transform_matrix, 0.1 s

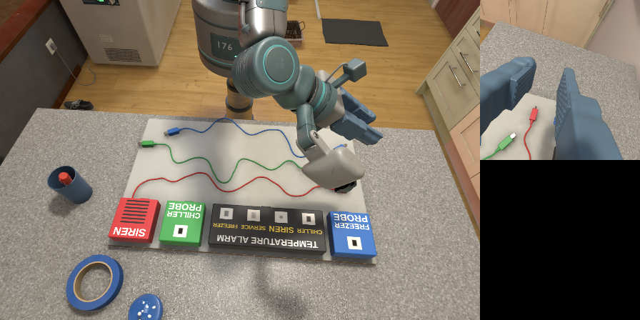R 630 370 1185, -12 83 -55, 99 15 1, 27. Base. Camera 974 191 1574, -53 -10 -85, -20 98 1
matrix: -0.088 0.988 -0.125 0.630 0.542 0.153 0.826 0.370 0.835 0.005 -0.550 1.185; gripper: 0.027
base: 0.000 0.000 0.000

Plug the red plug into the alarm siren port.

matrix: -0.062 0.993 -0.101 0.632 0.531 0.118 0.839 0.371 0.845 -0.001 -0.534 1.171
